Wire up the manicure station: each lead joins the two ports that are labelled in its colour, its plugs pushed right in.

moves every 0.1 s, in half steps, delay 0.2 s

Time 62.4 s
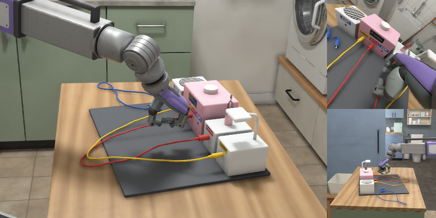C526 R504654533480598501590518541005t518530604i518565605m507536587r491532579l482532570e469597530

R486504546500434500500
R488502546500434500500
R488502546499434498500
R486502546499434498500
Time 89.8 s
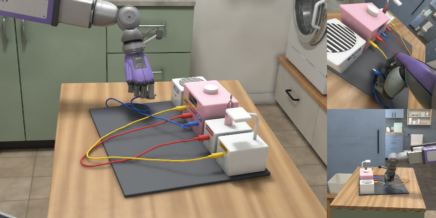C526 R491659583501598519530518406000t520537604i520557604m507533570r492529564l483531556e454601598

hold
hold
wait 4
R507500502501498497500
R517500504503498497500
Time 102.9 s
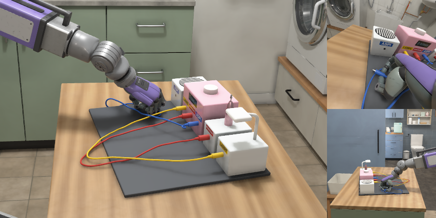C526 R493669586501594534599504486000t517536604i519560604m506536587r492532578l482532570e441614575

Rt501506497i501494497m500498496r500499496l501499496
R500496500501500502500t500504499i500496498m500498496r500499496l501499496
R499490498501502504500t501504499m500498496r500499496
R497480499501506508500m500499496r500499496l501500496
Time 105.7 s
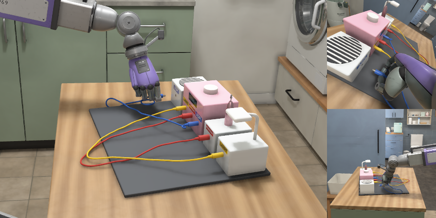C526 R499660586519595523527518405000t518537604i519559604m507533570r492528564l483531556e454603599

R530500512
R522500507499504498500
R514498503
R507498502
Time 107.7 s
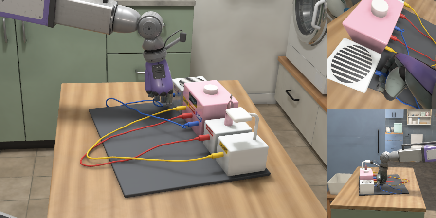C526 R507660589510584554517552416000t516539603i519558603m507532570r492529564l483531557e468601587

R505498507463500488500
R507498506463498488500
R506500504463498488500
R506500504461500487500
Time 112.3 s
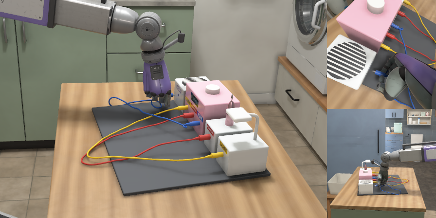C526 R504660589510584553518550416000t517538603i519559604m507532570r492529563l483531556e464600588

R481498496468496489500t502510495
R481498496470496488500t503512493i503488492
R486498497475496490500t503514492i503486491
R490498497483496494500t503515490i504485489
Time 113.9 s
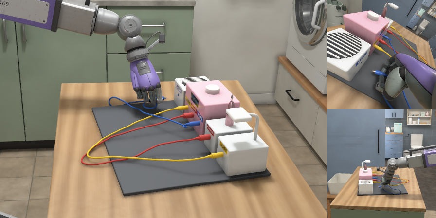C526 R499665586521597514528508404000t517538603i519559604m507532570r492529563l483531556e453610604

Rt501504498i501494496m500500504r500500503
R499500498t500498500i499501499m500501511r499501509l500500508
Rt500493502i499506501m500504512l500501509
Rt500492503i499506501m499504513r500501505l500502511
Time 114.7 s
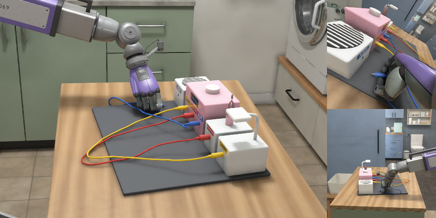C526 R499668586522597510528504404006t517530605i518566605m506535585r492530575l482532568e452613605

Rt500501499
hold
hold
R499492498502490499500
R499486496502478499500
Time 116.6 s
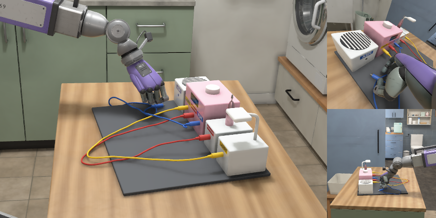C526 R499662585517596523561508421005t517530604i518565605m506536587r492532578l482532571e446607594

R500534500496500495500
R500526500497500497500
R499514498
hold
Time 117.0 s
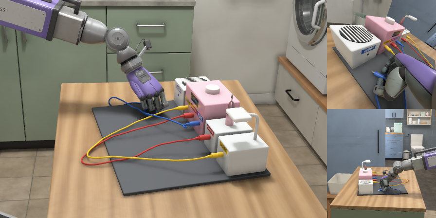C526 R499668585520596520561504421005t517530604i518565605m506536587r492532578l482532571e445613595

R497502499
hold
hold
Rt499503501i500497500
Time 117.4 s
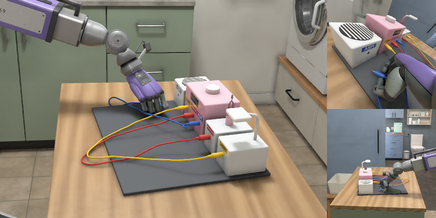C526 R499669585520596520561503421005t518530604i518565605m506536587r492532578l482532571e445613595

Rt500504501i501496500
Rt500504500
Rt500499500i501495499
Ri500495499
Ri500495499
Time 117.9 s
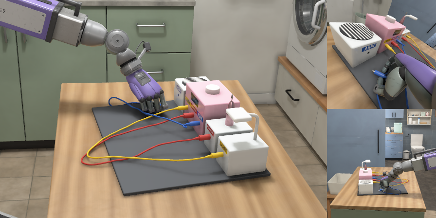C526 R499669586520596520561504421002t518532604i519561605m506537587r492532578l482532571e445613595

Rt499499500i500495499
Ri501495499
Ri500500499
Rt500505499i501496497m500499498r500499498l501500499
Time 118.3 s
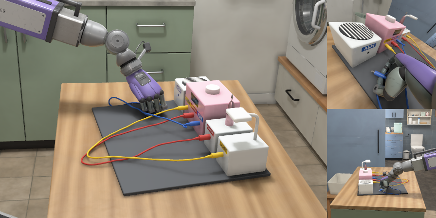C526 R499669585520596520561504421000t518531603i519556604m506537587r492532578l482532571e445613595

Rt500510497i502492494m500498496r500499496l501499497
Rt500513495i502489493m500498496l502499496
R501498497t500513494i502489493m500498496r500499496l502499496
R501494497503502503500i502488492m500498496r500499496l502500496
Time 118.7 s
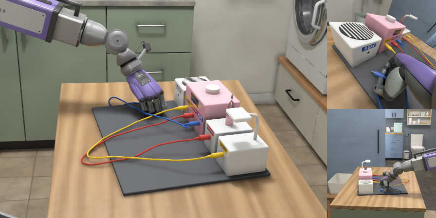C526 R499669586520596520561504421000t519533604i519555603m506535584r492531576l482531569e445613596

R501482497508502505500t500512493m500498496r500499496l501499496
R501464497515502511500i502487491m500499496r500499496l501499496
R497456497516512513500t501512492m500499496r500499496l501499496
R493456498514528509500m501499496r500499496
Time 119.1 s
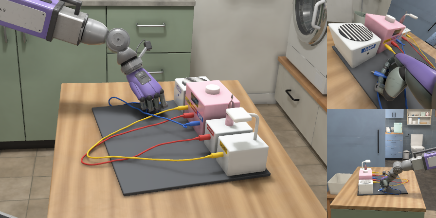C526 R499666586517596523560508421000t518535605i520555604m506533579r492530572l483530563e447609594

R494468502508540505500m501499496r500499496l500500498
R497486503503546501500m500499496r500499496
R503502503497540499500
R508508505497524499500m500500497r500500497l501501499
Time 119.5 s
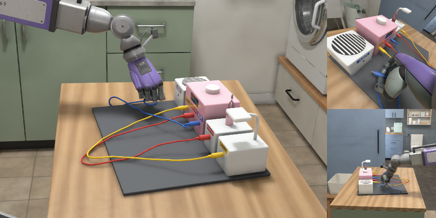C526 R498659586517594528541519411000t518535605i519556604m507532575r492528568l483530559e450602596

R510506503
hold
Rm500501498r499500497l500501499
R499498498500500500500
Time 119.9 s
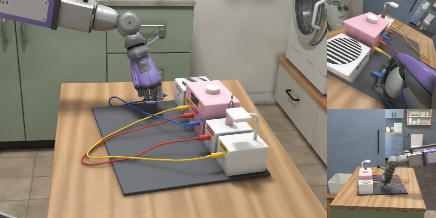C526 R500660587522595524528518405000t518535605i519556604m507532571r492528566l484530558e453604599

hold
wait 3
R505500502501504497500
R515500505500506496500
R524500506502506493500
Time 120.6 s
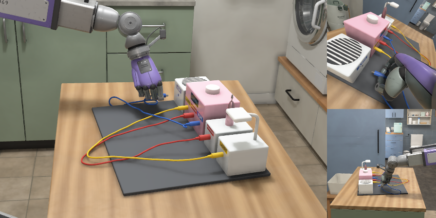C526 R501660587523594524527518405000t518535605i519556604m507533570r492528564l483531556e453604599

R531500507503508492500
R528500506502506495500
R521500505
R511498502501502497500
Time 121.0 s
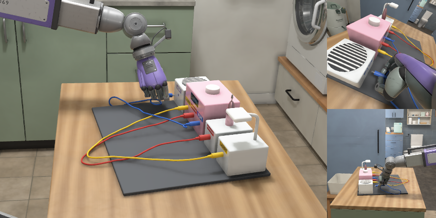C526 R506660588528593524523518404000t518535605i519556604m507533570r492528564l483531556e458605601

R504498500
hold
hold
R504498500t502517488i504482486m500500501r500501499l501500501
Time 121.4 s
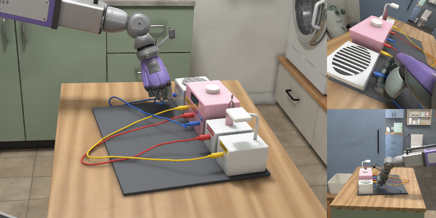C526 R508660589529593524522518404000t517536605i519556604m507533570r492528564l483531556e459605601

R510498503t503519487i505480484
R510498503508498503500
R506500500522498507500t504519487
R504500499531500509500m500500499
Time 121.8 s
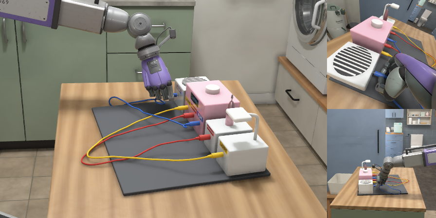C526 R509660589528592526522520405000t517536605i519556604m507532570r492529564l483531556e461605601

R504500500537500512500t504519486
R507500502538500511500
R506498500538498511500
R505498502522498507500
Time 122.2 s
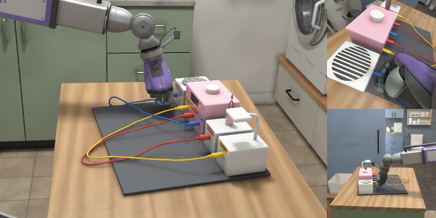C526 R509660590522584550519547414000t516536605i519556604m507532570r492529564l483531556e464602591

R505498502493498498500
R506498504471500492500
R504498505464500490500
R506498504463500488500
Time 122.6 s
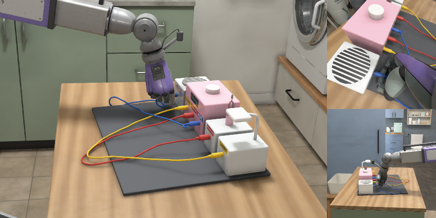C526 R509660589523586545520541411000t516536605i519556604m507532570r492529564l483531556e464602591

R506500504462498489500
R506500504462498489500
R505500507462500489500
hold
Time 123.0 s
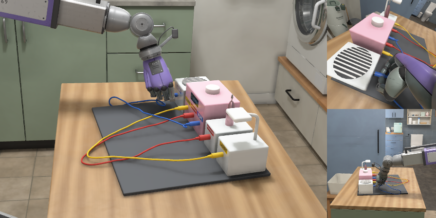C526 R509660588528593524523518404000t516537604i519556604m507532570r492529564l483531556e461605601

R506500504507500502500t504517488i505480482
R507500502529500508500
R509500501537498512500
R507500502537498512500
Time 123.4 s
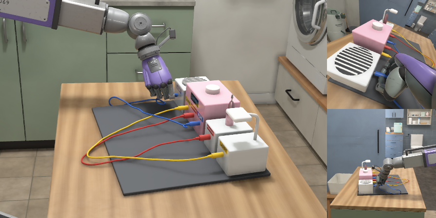C526 R509660589529593524522518404000t516537604i519556604m507532570r492529564l483531556e461605602

R507500502537498512500
R507500502538498511500
R504498500538498511500
R504498500530500510500
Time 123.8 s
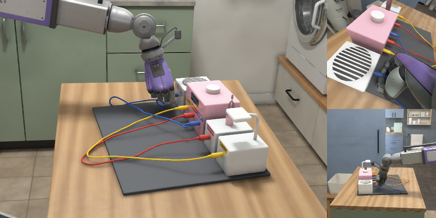C526 R510660590521584550520547414000t516536605i519556603m507532570r492529564l483531556e465602591

R504498500515500505500
hold
R503498501503498501500t505518487i505480484
hold
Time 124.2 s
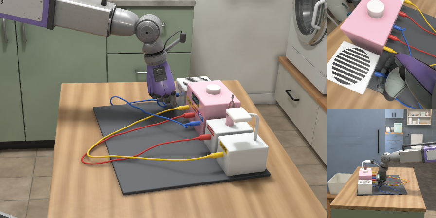C526 R510660590519579558518556419000t516536605i519556603m507532570r492529564l483531556e467602586

hold
hold
hold
hold
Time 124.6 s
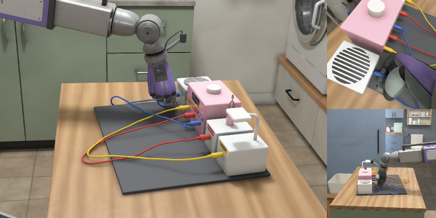C526 R510660590518579559518556419000t518536605i519556603m507532569r492529564l483531556e467602585

hold
hold
hold
hold
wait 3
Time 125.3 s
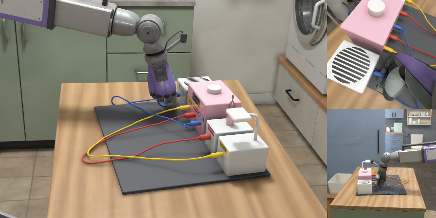C526 R510660590518579559518556419000t518536605i519556603m507532569r492529564l483531556e468602585

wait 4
R495498498
R492498497
hold
hold
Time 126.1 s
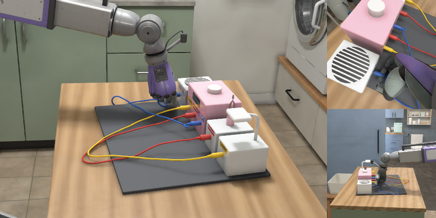C526 R510660590518579559518556419000t519536605i519556603m507532569r492529564l483531556e467602585

hold
hold
hold
hold
hold
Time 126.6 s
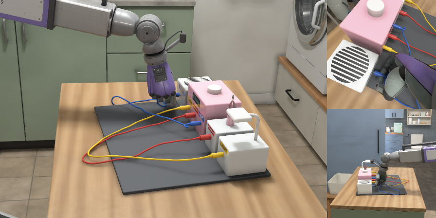C526 R510660590518579559518556419000t518536605i519556603m507532569r492529564l483531556e467602585

hold
R496498500
R492498497
R488498496496500500500
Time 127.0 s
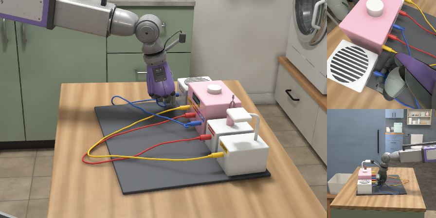C526 R509660590518579559518556419000t518536605i519556603m507532569r492529564l483531556e467602585

R483498496490498497500
R480498497483498496500
R479498495475498497500
R481498496468496495500
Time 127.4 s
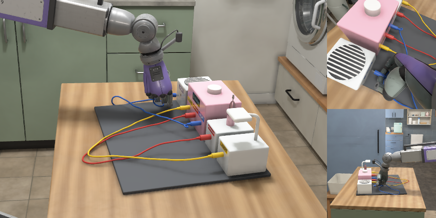C526 R506660589519582554520551416000t519536605i519556603m507532569r492529564l483531556e463602587

R481498496466496494500
R481496496467496493500
R484496498470496494500
R489498498477498496500t501519486i505481485
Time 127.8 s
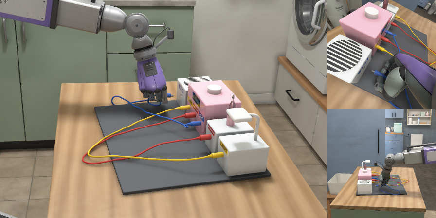C526 R503660588521592534524529407000t519536605i519556603m507532569r492529564l483531556e457602596

R493498498486498497500
R496498500493500498500
hold
hold
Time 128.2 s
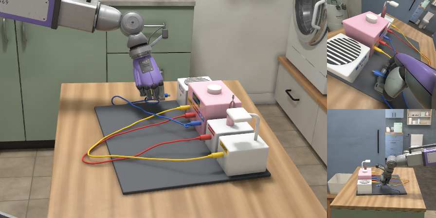C526 R501660587522595524525518405000t519536605i519556603m507532569r492529564l483531556e454604600

hold
R499510498495500498500
R499520498488500496500
R498530501483500496500
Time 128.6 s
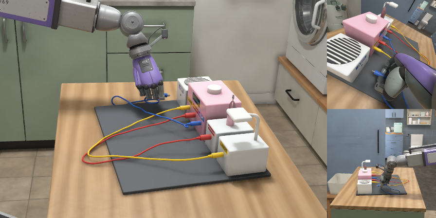C526 R501661587523595522525516405000t519536605i519556603m507532569r492529564l483531556e454605601

R498534501481500496500
R500526500488500496500
R499516498495500498500t501515490i504485489
Rt500505497i501494497
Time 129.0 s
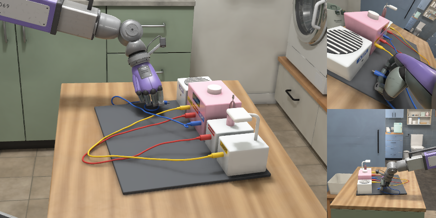C526 R501667587525596511526505403000t519536605i519556603m507532569r492529564l483531556e454612605

Rt500499500i500501500r500500501l500500501
Rr500500501l500500501
Rt500499500r500500499l501500500
Rt500498500i500499499r500500499l500500499
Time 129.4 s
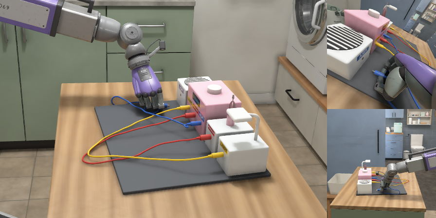C526 R501668587526596511526504403000t519535605i519558605m507532569r492529565l483531557e453613605

Rt500496500i500501500
Rt499493500i499507501m500500504r500500503l500499504
Rt499492501i499509501m500501507r499501506l500500505
Rt499497499i499506500m499502512l500501509
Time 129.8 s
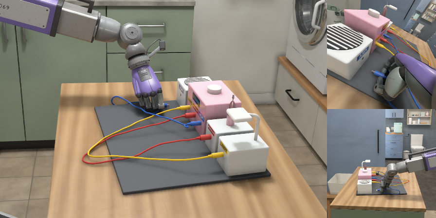C526 R501668587526596511526504403001t519531605i519560605m507532570r492529565l483531557e453613605

Rt500501499i500501500m499502511l500501505
Rt500503499m500501504r500501503l500500506
Rm500501503r500501503l500500505
Rm500501503r500501503
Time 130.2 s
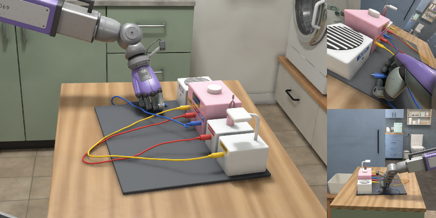C526 R501668587526596511526504403006t518528604i518566605m506534582r491530572l482531564e453613605

Rr500501503l500501503
Rm500501503l500501502
Rm500501502r500500502l500501502
R499498498500498500500l500501502
R499492498500490500500
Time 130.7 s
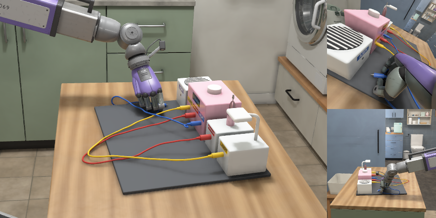C526 R501668587526596511526504403005t518530604i518566605m507535586r492532577l482532569e453613605

R499486498503480501500
R499476498505466502500
R499470498505454502500
R497472497505458502500
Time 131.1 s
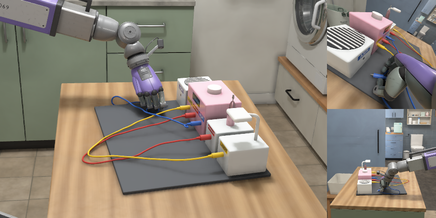C526 R501666587523596516539506408006t518530604i518565605m507536586r492531578l482532570e451610602

R497480497504472500500
R499488498502486499500
hold
hold
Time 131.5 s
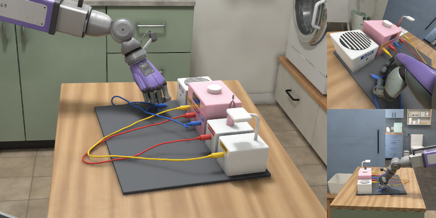C526 R501661587518596523558508419006t518530604i518565605m507536586r492531578l482532570e448606596

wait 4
R500508500
R500520500497500499500
R500530500494502496500
R498532501493502494500
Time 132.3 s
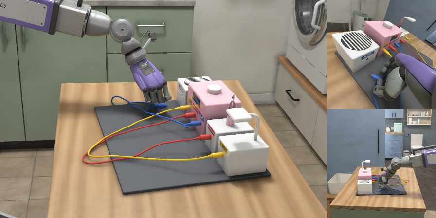C526 R501663587518596522558508419006t518530604i518565605m507536586r492531578l482532570e448608596

R498526501
R499514498
hold
hold
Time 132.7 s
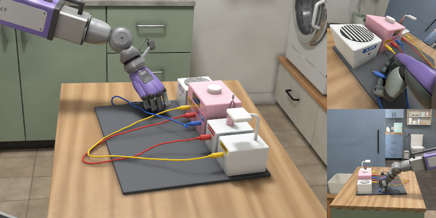C526 R501668587520596519558504419006t518530604i518565605m507536586r492531578l482532570e448613598

Rt499501500
hold
Rt499502500i500498500
Rt499505500i500495499
Rt499501500
Ri501495499
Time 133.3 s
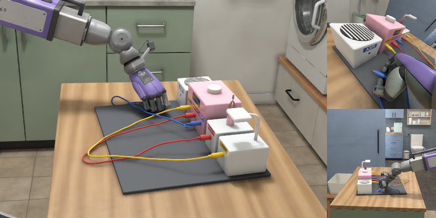C526 R501669587521596519558504419005t518530604i518565605m507536586r492531578l482532570e448613598

Ri501495499
Ri501495499
Rt499500500i500495499
Ri500496499
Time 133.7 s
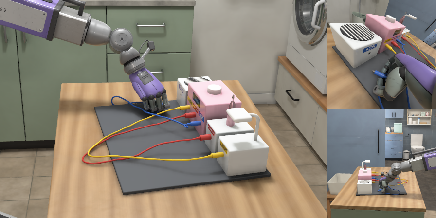C526 R501669587520596519558504419001t518530604i519558604m507536586r492531578l482532570e448613598

Ri501496499
Rt500504499i501498498
Rt500509497i501494495m500499497r500499496l501500498
Rt501513495i502490493m500498496l502499496
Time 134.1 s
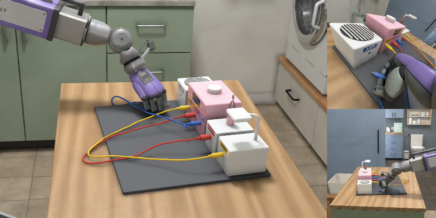C526 R501669587520596519558504419000t518530604i520554603m507536586r492531578l482532570e448613598

Rt500513494i502489493m500498496r500499496
R502498495501500502500t500513493m500498496r500499496l502500496
R504492494504500505500i503488492m500498496r500499496l501500496
R502476495512502508500t500513492i502487491m500499496r500499496l501499496
